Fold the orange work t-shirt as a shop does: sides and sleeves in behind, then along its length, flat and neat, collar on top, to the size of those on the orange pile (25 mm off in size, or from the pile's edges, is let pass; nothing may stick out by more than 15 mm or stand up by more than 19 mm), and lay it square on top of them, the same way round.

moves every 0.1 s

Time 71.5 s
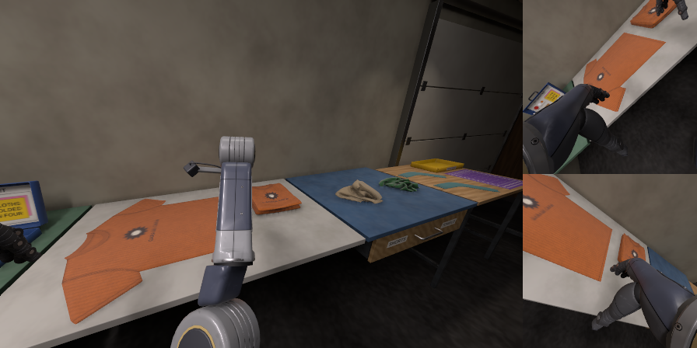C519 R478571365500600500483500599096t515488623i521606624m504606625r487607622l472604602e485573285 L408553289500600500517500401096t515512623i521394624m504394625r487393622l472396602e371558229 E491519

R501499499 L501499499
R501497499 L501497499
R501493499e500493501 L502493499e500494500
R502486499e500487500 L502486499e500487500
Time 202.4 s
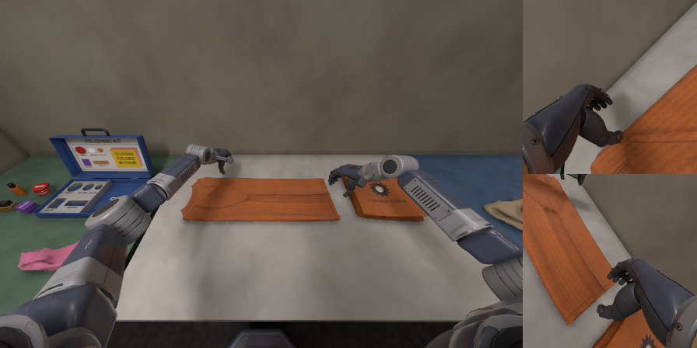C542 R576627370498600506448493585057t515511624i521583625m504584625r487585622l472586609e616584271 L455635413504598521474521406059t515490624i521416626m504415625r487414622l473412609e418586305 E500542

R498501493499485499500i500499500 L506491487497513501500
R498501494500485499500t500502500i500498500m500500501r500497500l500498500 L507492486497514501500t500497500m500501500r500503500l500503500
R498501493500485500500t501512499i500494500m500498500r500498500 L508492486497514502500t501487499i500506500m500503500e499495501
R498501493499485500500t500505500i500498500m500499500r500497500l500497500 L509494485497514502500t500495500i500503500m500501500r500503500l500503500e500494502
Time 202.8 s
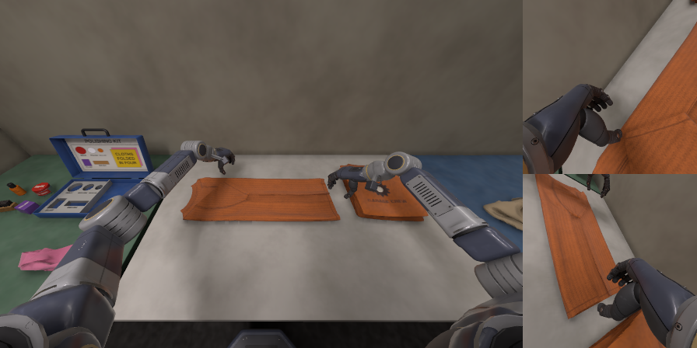C542 R576628367497600505430494571048t516517624i521579625m504582625r487582622l473584609e614586272 L459632407505599516454516413049t515483624i521419625m504418625r487417622l473416609e416586304 E500542

R498501494499486500500t501516498i500491499m500493499l500498500 L509493485497513502500t501483497i500511499m500507499
R499501494499486499500t499499500i500499500m500499500r500498500l500498500 L510494485497513502500t500502500i500501500m500501500r500503500l500502500
R499501494500486499500t499495500i500501500m500498500l500499500 L511495485497513501500t500505500m500502500
R498501494500486500500t499493501i500502501m500499501r500498500l500498500 L511496484497512501500t499508501i500498500m500501500r500503500l500502500
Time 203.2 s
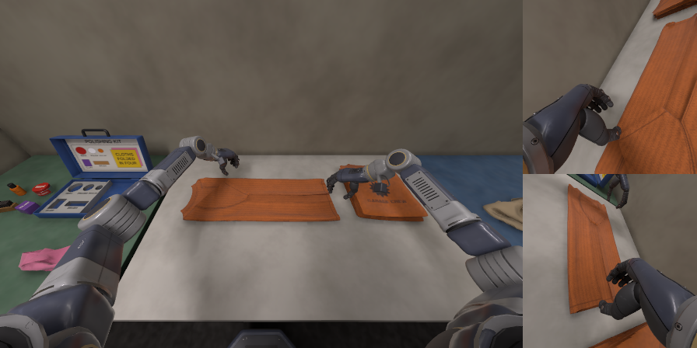C542 R575630365497600504416495554045t515518624i521577625m504579625r487580622l473581609e613586275 L464630401506599510438512423046t515482624i521422625m504421625r488420622l473418609e415585304 E500542

R498501494499487500500m500498500 L510496484497512502500m500502500
R498500494499488499500t500502500i500499500m499500500r500497500l500498500e497494509 L510496485497511502500t500498500m500500501r500502500l500503500
R499500494500489499500t501510499i500495499m500498499r500498500 L511497486497510501500t501489499i500505500m500501500
R499501495500489500500t500503500i500497500m500499500r500498500l500498500 L510497486497510501500t500496500i500501500r500502500l500502500
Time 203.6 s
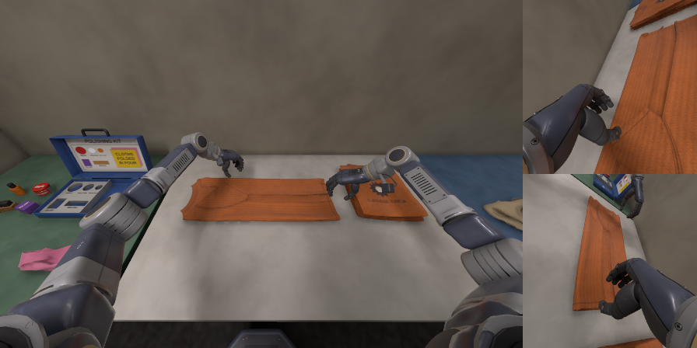C542 R575630362497600502408496538039t515522624i521574625m504577625r487577622l472579609e612585278 L468629395504600505426507433039t516478624i521425625m504422625r488422622l473421609e416584305 E500542

R498500496499490500500t501508499i500494500m500496500 L509498487498509501500t501487498i500507499m500505499
R499500496499491499500t500496500i500501500m500498500r500499500l500498500 L509499488498508501500t499504500i500500501m500503500r500502500l500502500
R499500496500492500500r500499500 L509499488498507501500t499505501i500499501l500501500
R499500496500493500500t499496501i500502500m500499500r500499500 L507498489499507501500t499507501i500498500r500502500l500501500
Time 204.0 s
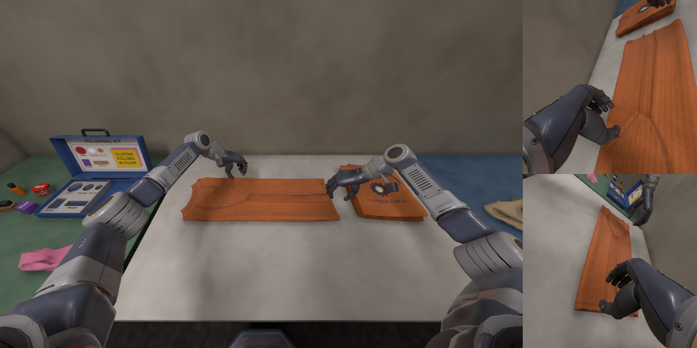C542 R575630361497600501404497526038t515521624i521574625m504575625r487576622l472577609e610584281 L472628391503600502419504442037t515478624i521426626m504425625r488424622l473423609e417584305 E500542

R499500496500494500500 L506499491499506500500
R499499497500495500500 L504500493499504500500
hold
hold
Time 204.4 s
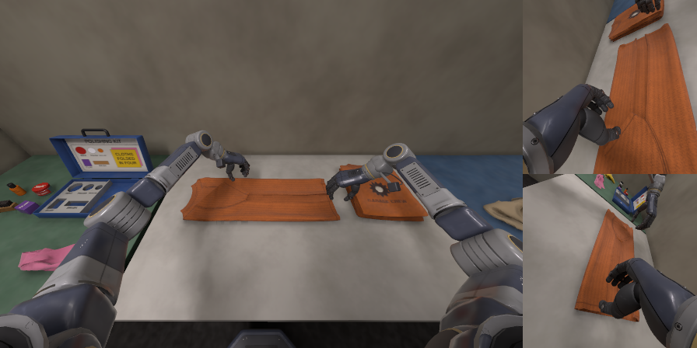C542 R574630361497600501402497520039t515520625i521574625m504574625r487575622l472577609e609584282 L474628388503600501415503447039t515480624i521426625m504425625r488426622l473423609e418584306 E500542

L499499499
hold
R498500498
R497500498 B501499499
R495499499 B501498497
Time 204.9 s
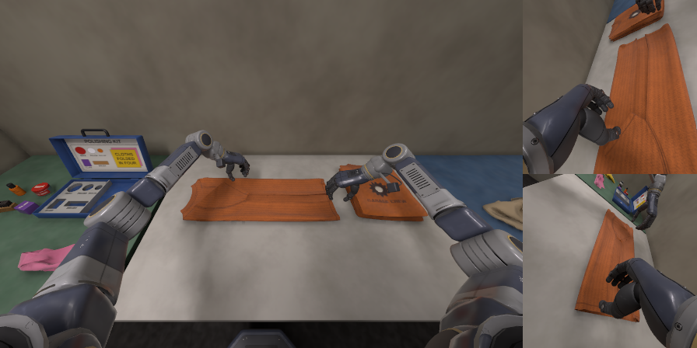C542 R574630360497600501402497520039t515520625i521574625m504574625r487575622l472577609e609584282 L474628388503600501415503447039t515480624i521426625m504425625r488426622l473423609e418584306 E500542

R492499499500499499500 B502497496
R490500498 B503496495
R488500498500499500500 B504495493
R486499499500498501500e497498505 B505494492
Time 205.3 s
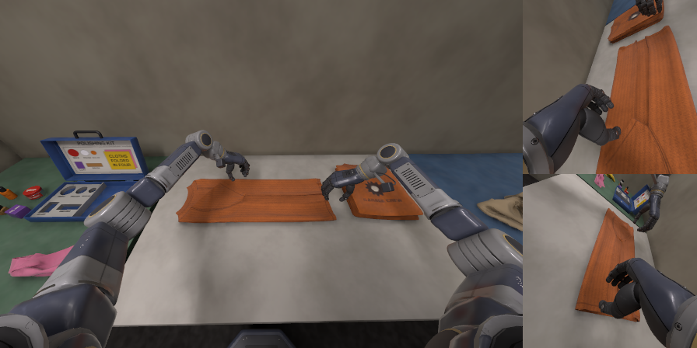C542 R569631360497600501402497518039t515520625i521574625m504574625r487575622l472577609e608585283 L474628388503600501415503447039t515480624i521426625m504425625r488426622l473423609e418584305 E500542

R484499498500498500500 B506493491
R482499498500498500500 B506492490
R480500497500498500500 B506491488
R478499496500498500500 B507491487
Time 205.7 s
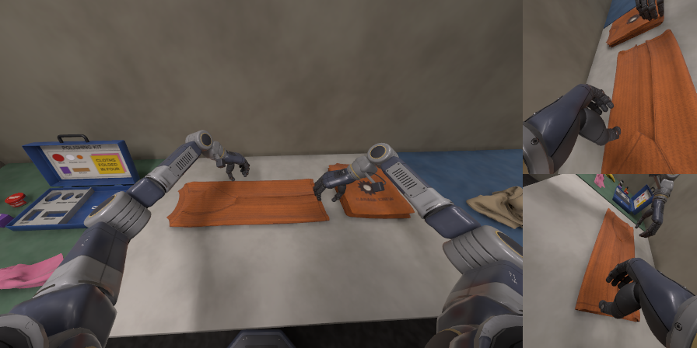C542 R561631359498600500401497515039t515520625i521574625m504574625r487575622l472577609e606585285 L474628388503600501415503447039t515480624i521426625m504425625r488426622l473423609e417584305 E500542

R477499496500497500500 B508490487
R475499497500497500500 B508489486
R473499497500497500500e494498507 B509488485
R473499495500497500500 B509488484
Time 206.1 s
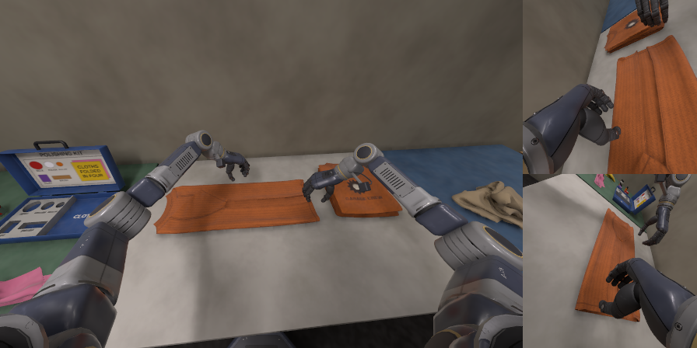C542 R552631359498600500401498511039t515520625i521574625m504574625r487575622l472577609e605585287 L474628388503600501415503447039t515480624i521426625m504425625r488426622l473423609e418584306 E500542

R473499494501497500500 B510488484
R471500494501497501500 B510488483
R470500494500496501500 B510487482
R470499494500496500500 B510487482
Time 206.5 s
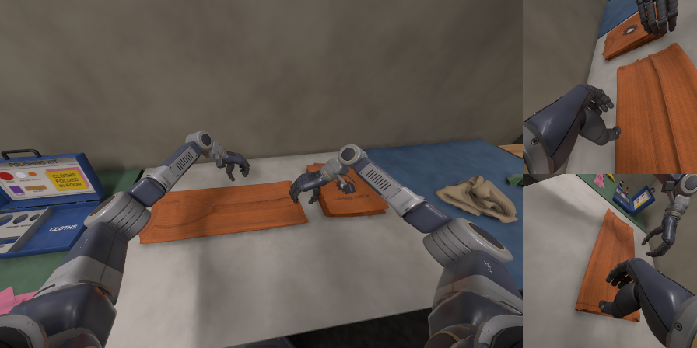C542 R538631356497600500400497505039t515520625i521574625m504574625r487575622l472577609e600587290 L474628388503600501415503447039t515480624i521426625m504425625r488426622l473423609e417584304 E500542

R471498493500497500500e490498511 B510487483
R470499492500497500500e490497511 B510486483
R470499492500496500500e489499510 B510486482
R471499492500496500500e488500510 B510487482
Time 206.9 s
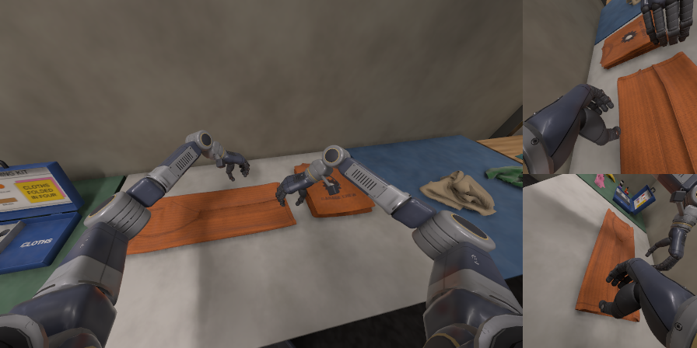C542 R526630354497600500400497500039t515520625i521574625m504574625r487575622l472577609e598586294 L474628388503600501415503447039t515480624i521426625m504425625r488426622l473423609e418584306 E500542

R472500492500497500500e488501509 B510487483
R471500491500497500500e487502509 B510487483
R472499491500497500500e487501509 B509488483
R474499491500497500500e488499509 B509488484
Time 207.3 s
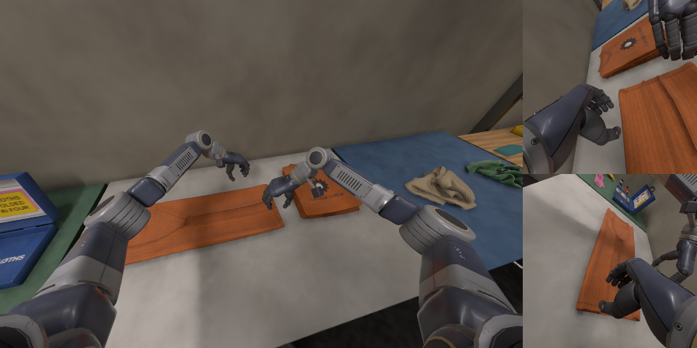C542 R514631350498600500400498496039t515520625i521574625m504574625r487575622l472577609e592586298 L474628388503600501415503447039t515480624i521426625m504425625r488426622l473423609e418584305 E500542

R475499491501497500500e488498509 L500499498 B509488485
R477499491500497501500 B508489486
R479500492500497501500 B508490487
R479499492500497500500 B507491487
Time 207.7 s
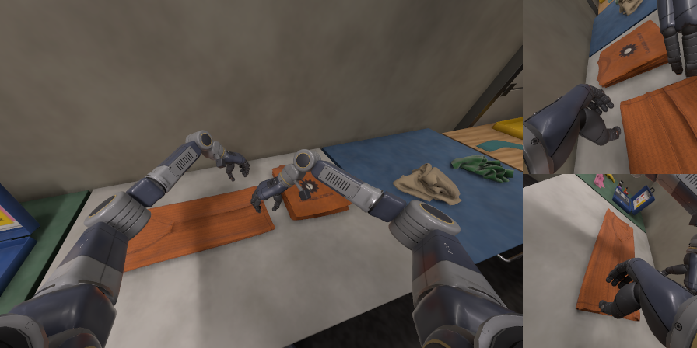C542 R502631347497600500400497491039t515520625i521574625m504574625r487575622l472577609e587586301 L474628388503600501415503447039t515480624i521426625m504425625r488426622l473423609e417584305 E500542

R481499492 B507491488
R483499493500498500500 B506492489
R485500493 B506493491
R488500494500498500500 B505494492
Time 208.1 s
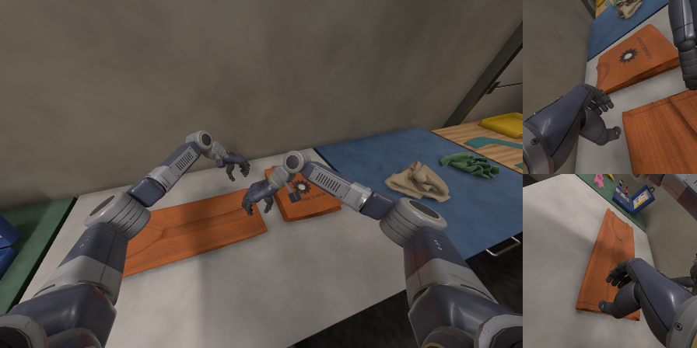C542 R495631344497600499401497488039t515520625i521574625m504574625r487575622l472577609e582586303 L474628388503600501415503447039t515480624i521426625m504425625r488426622l473423609e417584305 E500542

R489499494 B504495493
R491499495 B503496494
R493499496501499500500e496497503 B502497496
R496499497 B502498498
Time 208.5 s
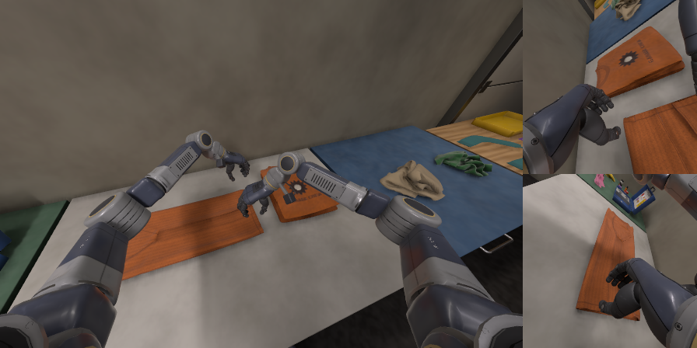C542 R492631343498600500401498486039t515520625i521574625m504574625r487575622l472577609e581586305 L474628388503600501415503447039t515480624i521426625m504425625r488426622l473423609e418584305 E500542

R498499498 B501499499
hold
hold
hold
R500503499 L500503498
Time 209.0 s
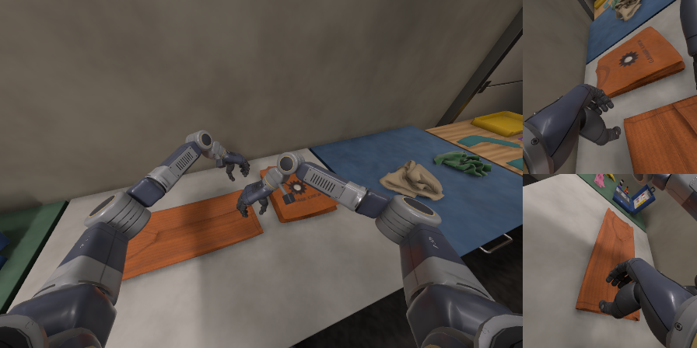C542 R492630343497600500401498486039t515520625i521574625m504574625r487575622l472577609e581585305 L474628388503600501415503447039t515480624i521426625m504425625r488426622l473423609e418584306 E500542

R500508499 L500509498
R500512499 L500513499
R499514499 L500515499
R499516499 L499518498
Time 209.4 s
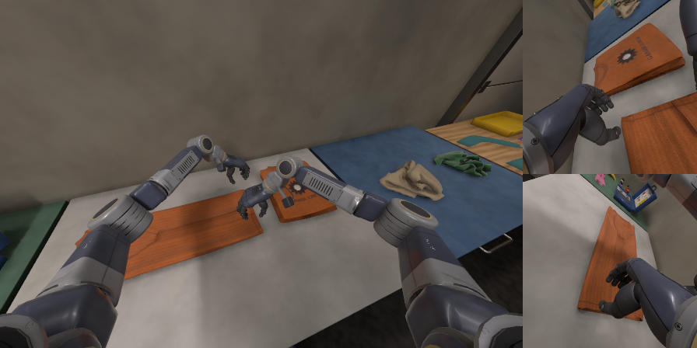C542 R491635343497600500401497486039t515520625i521574625m504574625r487575622l472577609e580588304 L474634388503600501415503447039t515480624i521426625m504425625r488426622l473423609e419587305 E500542

R499518499 L499520498
R499520499 L500521498
R499520498e496507498 L500522498
R500519499e496506499 L500521498
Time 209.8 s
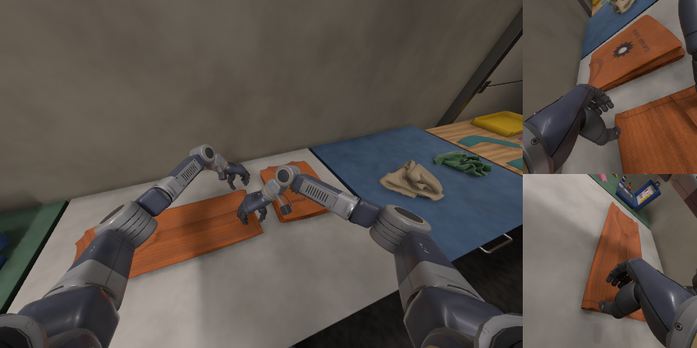C542 R491643343497600500401497486039t515520625i521574625m504574625r487575622l472577609e579592303 L474642388503600501415503447039t515480624i521426625m504425625r488426622l473423609e421591304 E500542

R500518499e496508498 L499520498
R499517499e495508498 L499518498
R499515499 L499516498
R500512499 L500513498
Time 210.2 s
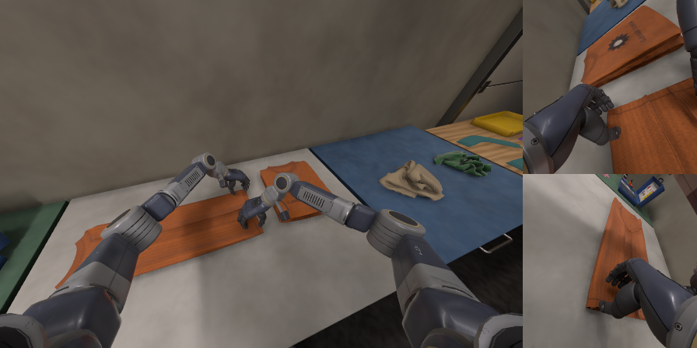C542 R491652343497600500401497486039t515520625i521574625m504574625r487575622l472577609e577595302 L473652387503600501415503447039t515480624i521426625m504425625r488426622l473423609e423594303 E500542

R500509499 L500510498
R500505499
hold
L500499499
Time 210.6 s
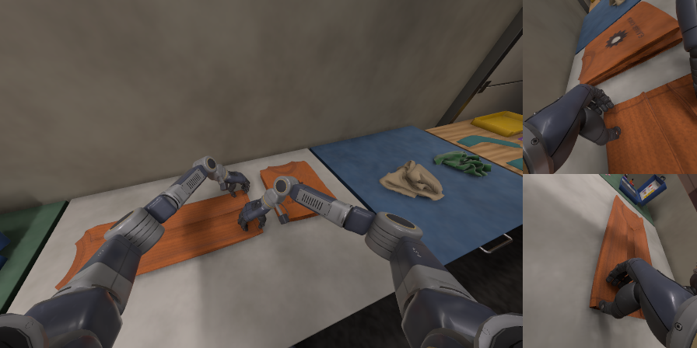C542 R491655343497600500401498486039t515520625i521574625m504574625r487575622l472577609e577597301 L473655387503600501415503447039t515480624i521426625m504425625r488426622l473423609e424595303 E500542

hold
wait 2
L501498498
R501499499
L501499499
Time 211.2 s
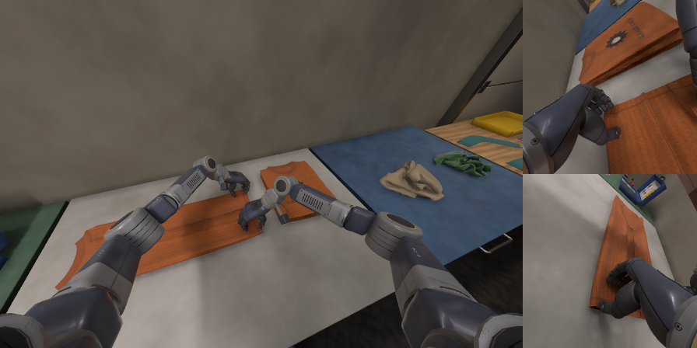C542 R491654343497600500401497486039t515520625i521574625m504574625r487575622l472577609e577597301 L473654387503600501415503447039t515480624i521426625m504425625r488426622l473423609e424595303 E500542

hold
hold
hold
R500500499 L500500498
R500501499 L500501498
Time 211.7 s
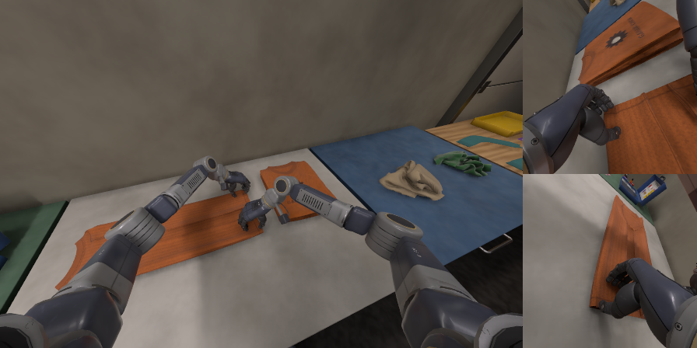C542 R491655343497600500401497486039t515520625i521574625m504574625r487575622l472577609e577597301 L474655387503600501415503447039t515480624i521426625m504425625r488426622l473423609e424595303 E500542

R500502499 L500503499
R500503499 L501504499
R500503499 L501504498
R501502499 L500503498
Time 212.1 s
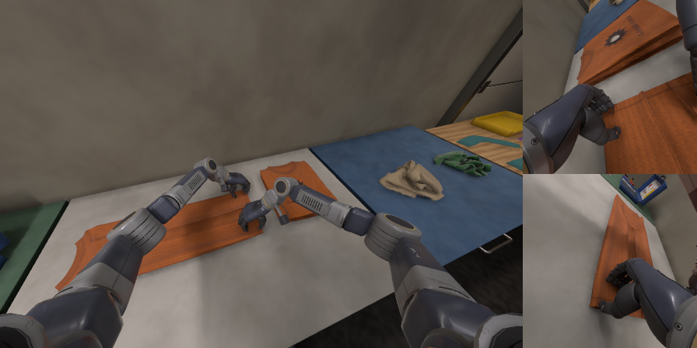C542 R491656343497600500401497486039t515520625i521574625m504574625r487575622l472577609e576597301 L474657387503600501415503447039t515480624i521426625m504425625r488426622l473423609e425596303 E500542

R501502499 L500503499m500501500
R500502499499501500500t500499500 L500504499
L500504498
R500502499500500500500 L500504498m500500501
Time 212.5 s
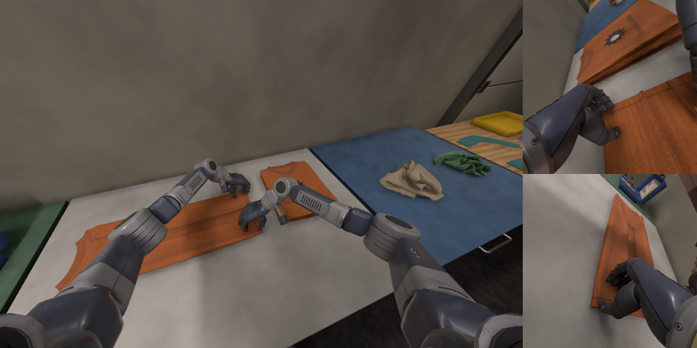C542 R491657343497600499401497487039t514520625i521574625m504574625r487575622l472577609e576598301 L474657388503600502415503447039t514481624i521426625m504426625r488426622l473423609e425596303 E500542

L500504498500500501500
R500502499t501499499
R500503499 Lm500499501
Rt501500500 L499504498
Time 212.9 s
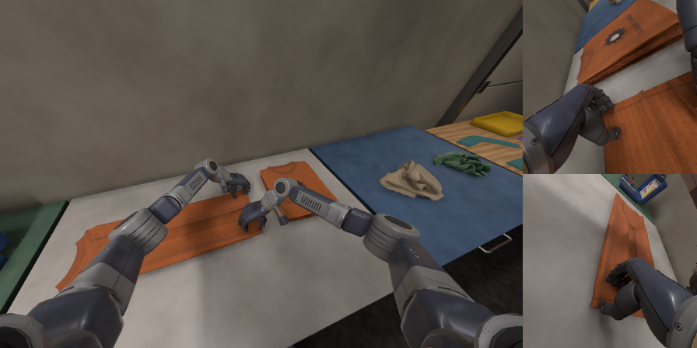C542 R491657343498600500401498487039t514519624i521574625m504574625r487575622l472577609e576598301 L474657388502600502415503447040t515481624i521426625m504427625r488426622l473423609e425596304 E500542

Lt501499501
R500503499t501503500i500498500r500494500l500494500
Rt501509499i500495499m500498500r500493500l500493500
Rt501513498i500493499m500496499 Lt501499500m500498501
Rt501509499i500495499m500497500r500497500l500497500
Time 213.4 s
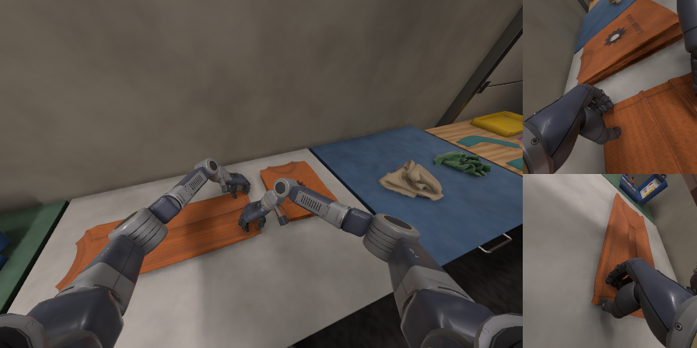C542 R490657343498600500401498487030t515526623i521570625m504572625r487569622l472571609e576598302 L474657388502600502415503447039t515481625i521426625m504427625r488426622l473423609e425596304 E500542

R501503499t501503500m500497500r500497500l500497500
Rt500498501i500499500r500497500l500497500
R501503499t500497501 L499503498t501499500
R500503499i500500501 Lt501495499i500501500m500501500r500505500l500506500
R499504499t500495501i500502500m500501500r500503500l500503500 L498504498t501486497i500506499m500503499
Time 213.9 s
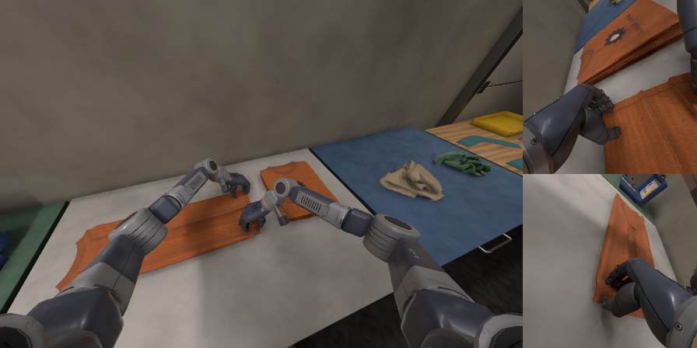C542 R490657343497600500401497487025t515529623i521568625m504570625r487565622l472568609e576598301 L474657388502600502415503447039t515480625i521426625m504426625r488426622l473423609e425596304 E500542

R499503499i500502501m500501501r500505500l500505500 L496504497t502473493i500512498m500507498
R499503498t500495502i500503501r500505500l500505500 L496503497t504463485i499519495m500511497r500502500l500502500
R498504498t500501501i500499500m500499500r500497500l500497500 L496503497t504468485i499518495m500511498r500503500l500503500
R498504498t501512498i500493499m500497499 L496503497t502483492m500509499r500505500l500505500
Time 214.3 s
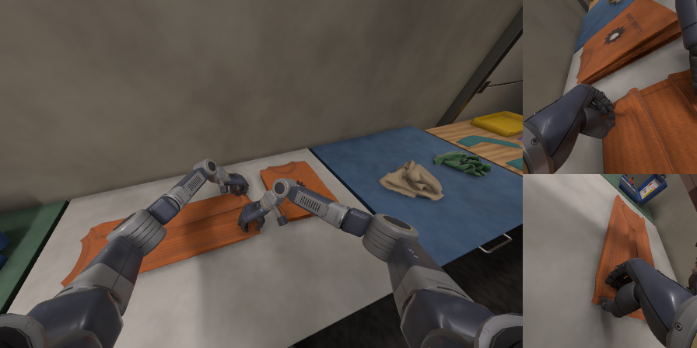C542 R489657343497600500401497487029t515526624i521569625m504570625r487569622l472571609e575598301 L472658388502600502415503447001t517453617i520438623m504436622r488431622l472430609e424597303 E500542

R499504498t503525492i500486496m500493498r500495500l500495500 L496503497t501491497i500510498m500505500r500505500l500505500
R498503498t504532487i500483495m500491497r500497500l500497500 L496503497t500495499i500509498m500504500r500505500l500505500
R498502498t504527487i500484494m500490497r500497500l500497500 L495504496t500496500i500508499m500504500r500505500l500504500
R498502498t502517493i499487496m500493499r500497500l500497500 L495504496t500501501i500506499m500503500l500504500
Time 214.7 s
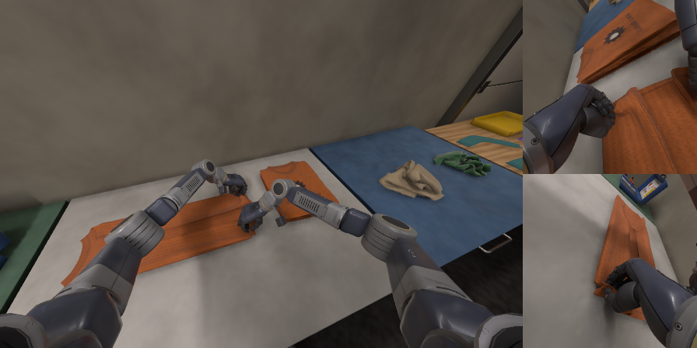C542 R489658342497600500401497487001t516545619i521561623m504562623r487563622l472566609e575598301 L471658387503600502415503447000t517453618i521438624m504438624r488438622l472436609e423597302 E500542

R497503498t503518491i499485495m501494499r500497500l501497500 L495504496t500499500i500507498m500503500r500503500
R497503498t502516492i499486495m501494498r500496500l501496500 L495505496t500500501i500506499r500503500l500502500
R498504498t503518491i499484495m500493498r500496500l500496500 L495505497t501492497i500509497m500505499
R498504498t502515493i499486495 L495505497t502486494i499512496m500506498l500501500
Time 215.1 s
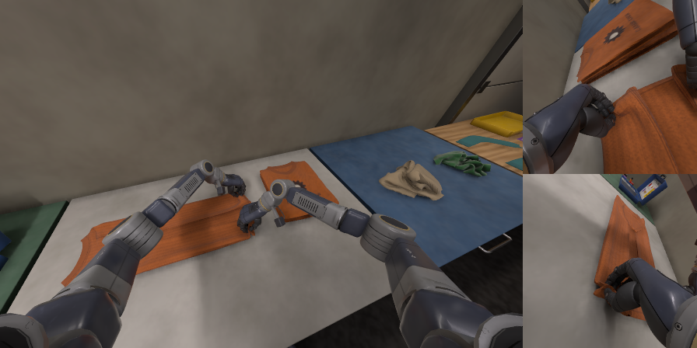C542 R487658342497600500401497487001t516545620i521560624m504561624r487559622l473561609e574599302 L470658387503600502415503447001t516455620i521439624m504439624r488441622l472439609e422598302 E500542

R498504498t503523487i499481493m500491497l500498500 L495506497t503477487i499518493m501509497l500501500
Rt504526486i500480492m501490497r500498500 Lt504475485i499519492m501510496r500501500l500501500
Rt504527485i500479492l500499500 Lt504475485i499520492l500501500
Rm501490496l500499500 Lt504475485r500502500l500501500
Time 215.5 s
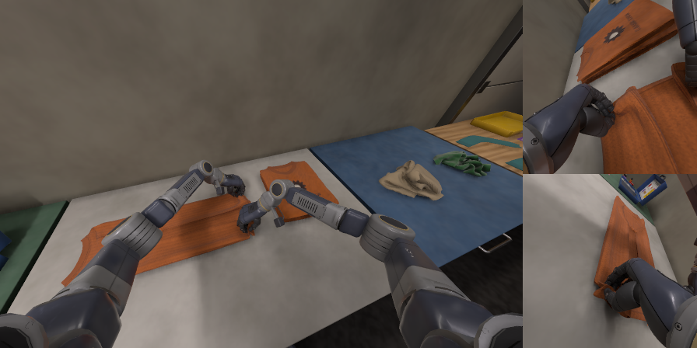C542 R487658342497600500401497487000t516545620i521560625m504560624r487557622l472559609e574599302 L469658387503600502415504447000t516453619i521439624m504440624r488442622l472440609e422598302 E500542

Rt504528484i498478491m500489496r500498500l500498500 Li499521492m500511497l500502500
Rt504529483l500498500 Lt504475485
Ri499477490m501489495l500498500 Lt504474484i500522491m500511496
Rm501489495r500498500 L497506498t504473484i500522491m501511496r500502500l500501500
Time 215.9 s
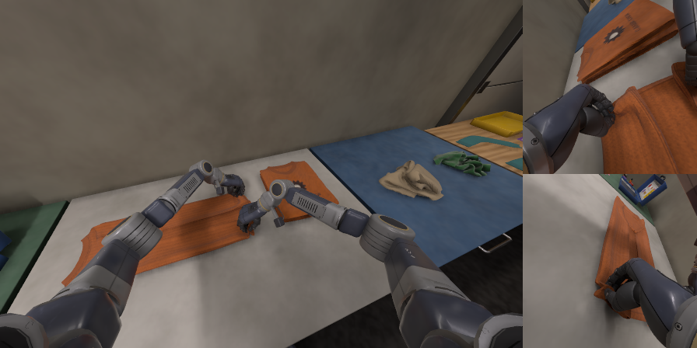C542 R487657342497600500401497487000t516545620i520560625m504559625r487555622l472557609e574599302 L469658387503600502415504447000t516453620i521439625m504441624r488444622l472442609e422598302 E500542

Rl500499500
Rt504530483m501488495 Lt504473484
Li498523490m500512495l501501500
Ri498476490l500499500
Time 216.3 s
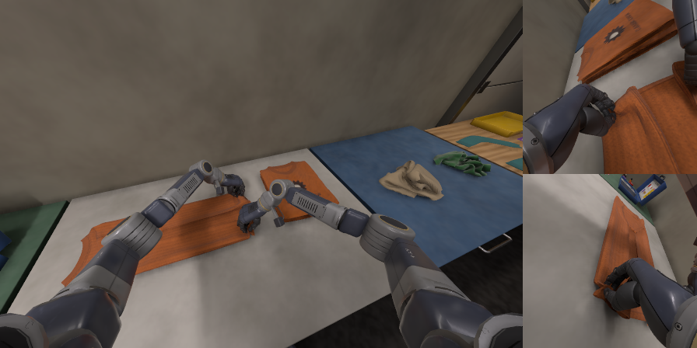C542 R487657342497600500401497487000t517545621i522560625m504559625r487554622l472556609e574599302 L469658387503600502415504447000t519453620i528441625m505441625r487445622l472443609e422598302 E500542

R500504498t504530482 L497504497t502472483
R499500498r500499499 L497501497t502472483i491519492r500501500l500501500
R498496498i499475489m500487494 L496497497t502472483
R498492497l500499500 L496492497m501513495
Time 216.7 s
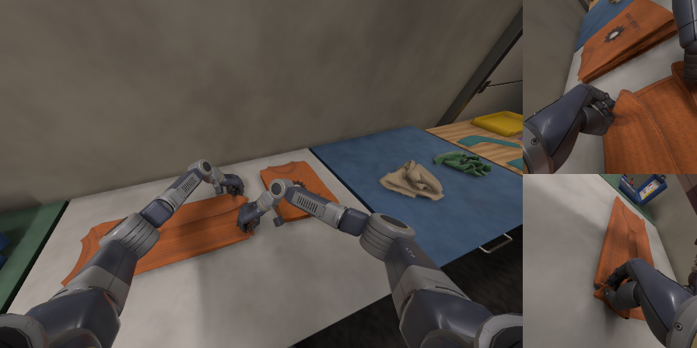C542 R486656341497600499401497487000t516545621i520560626m504558625r487553621l472555609e574598302 L468657386502600502415503447000t516450619i527443625m504440625r488446622l473444609e421598300 E500542

R497488497r500499500 L496488497l500501500
R497485497t505531481 L496485497t505476485i492519492m500513495r500501500
R496484497 L496483497i492519491l500501500
R495483497 L496483497i495521490r500502500l500501500
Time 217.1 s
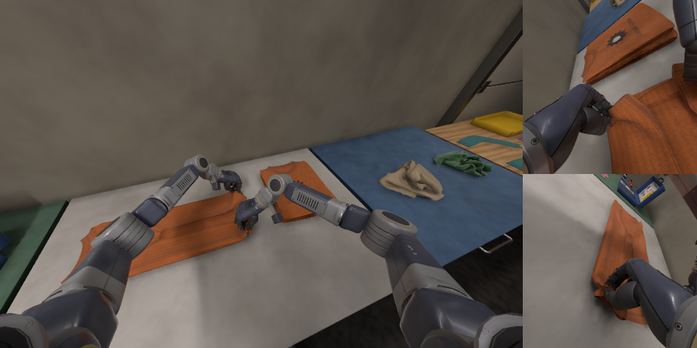C542 R485651341498600500401498487000t516545621i520560626m504558625r487552621l472554609e574596303 L467651385502600502415503447000t509448618i518441625m502440626r488447622l472445609e418596300 E500542

R494482497 L495482497t511476485i502524489m503515493l500501500
R494482496e499490506 L494481497
R494481496e498489506 L493480496i496521491l500501500
R493480496e497490506 L493479496i498521490
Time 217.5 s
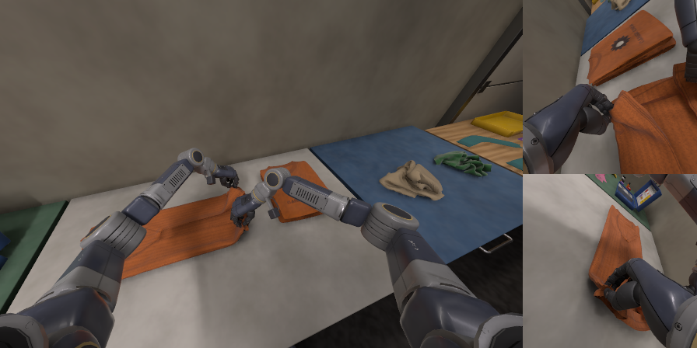C542 R482642339497600500401497487000t516545621i520560626m504558625r487552621l472554609e574592305 L464642384502600502415503447000t510447618i522443625m504440627r488448622l472446609e414594299 E500542

R492478496e496490506 L492478496
R491478495e495490506 L491478496t510476485m501516492
R490478495e494489506 L491478495i499522490
R489478495e493489506 L489478494
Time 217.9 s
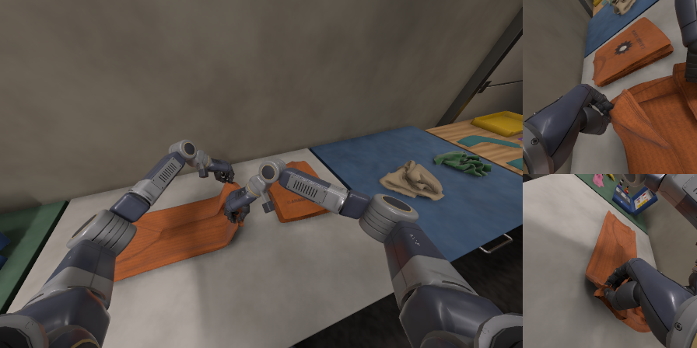C542 R478633338498600500401498487000t516545621i520560626m504558625r487552621l472554609e572587307 L460633383502600502415503447000t510447618i522443625m504440627r488448622l472446609e410591298 E500542

R489477495e492490506 L489477495r500501500
R488477494e491490506 L488477494
R488479494e490487507 L488478494l500501500
R487479495 L487479494
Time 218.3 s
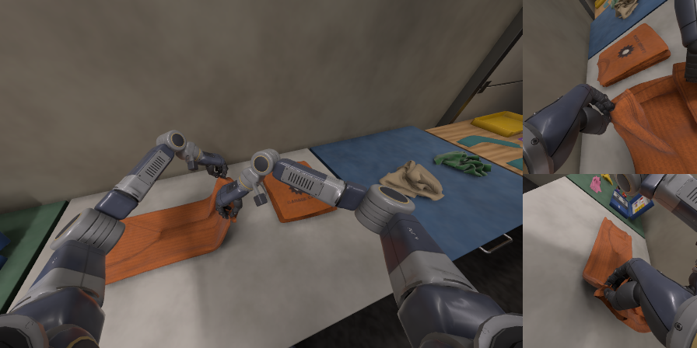C542 R472623336498600500401498486000t516545621i520560626m504558625r487552621l472554609e569582310 L454623381502600502415503447000t510447618i524445625m504440627r488449622l472447609e406588297 E500542

R487481494 L487481494
R487482494 L487481494e492489499
R488483494 L488482494
R488483494 L487483494
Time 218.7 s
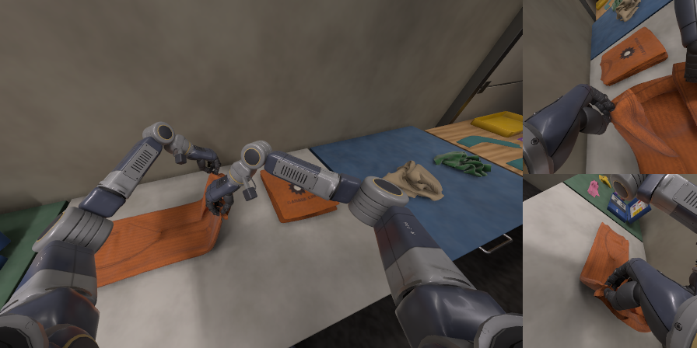C542 R466616334498600500401498486000t516545621i520560626m504558625r487552621l472554609e565578312 L448616378502600502415503447000t510447618i524445625m504440627r488449622l472447609e402584295 E500542

R487484494 L488484494
R487485495 L488485494
R489487494 L488487494
R490488494 L489488495
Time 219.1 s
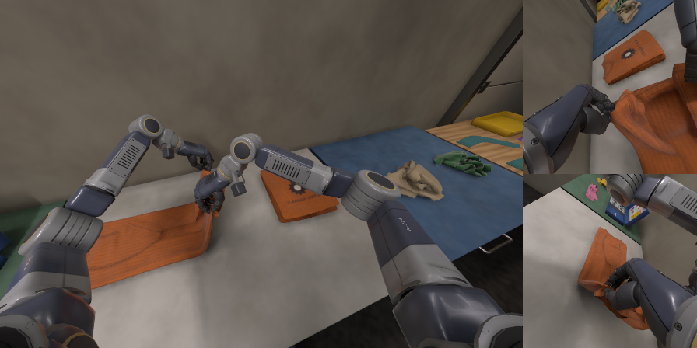C542 R461609332498600500401498486000t516545621i520560626m504558625r487552621l472554609e560574314 L442610376502600502415503447000t510447618i524445625m504440627r488449622l472447609e399582294 E500542

R490489495 L490489495
R491490495 L491490495
R492492496 L492491495
R493493496 L494492496
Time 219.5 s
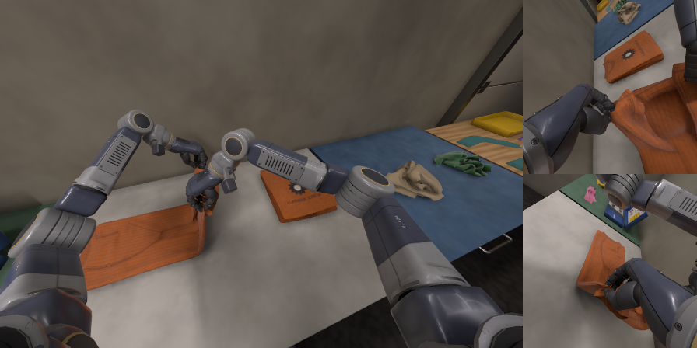C542 R456606330498600500401498486000t516545621i520560626m504558625r487552621l472554609e556572315 L438606375502600502415503447000t510447618i524445625m504440627r488449622l472447609e397581292 E500542

R495495497e495494501 L496495497
R499497498
hold
L501499499
